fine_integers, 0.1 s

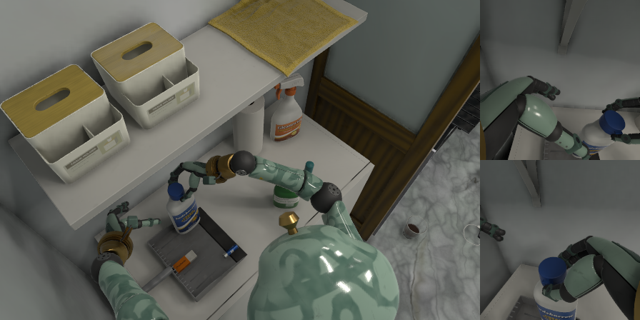R 530 5 211, -5 71 -71, 100 7 0, 32, tips 11 16 104, 17 62 106, 3 59 105. L 502 109 253, 24 -75 -62, -88 -43 19, 81, tips 13 10 103, 18 -89 104, 3 -90 105. Camera 61 116 1014, 47 -30 -83, -56 -83 -2
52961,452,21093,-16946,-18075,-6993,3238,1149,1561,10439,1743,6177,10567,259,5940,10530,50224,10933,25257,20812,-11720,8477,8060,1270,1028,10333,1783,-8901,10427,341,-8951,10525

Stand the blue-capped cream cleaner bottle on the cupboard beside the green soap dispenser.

52045,-876,22907,-17191,-17854,-7128,1729,1445,4061,9739,1749,4475,10067,362,5091,10231,50117,10962,25332,20817,-11734,8496,8060,1268,1026,10333,1784,-8897,10428,341,-8946,10526
